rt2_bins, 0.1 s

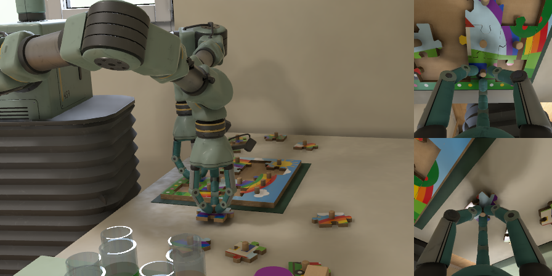R 456 -186 32, 0 0 -100, 5 -100 0, 7, tips 0 -11 146, 9 5 146, -11 6 147. L 385 29 31, 7 -4 -100, 31 -95 6, 21, tips 0 18 147, 16 -10 146, -16 -9 146. Base. Camera 600 -1228 439, -14 96 -24, 99 13 -5

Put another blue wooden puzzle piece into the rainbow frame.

0 130 136 133 128 128 141 255 128 128 128 128 128 128 128 128 128 137 139 133 128 127 128 214 128 128 128 128 128 128 128 128 128 128 128 128
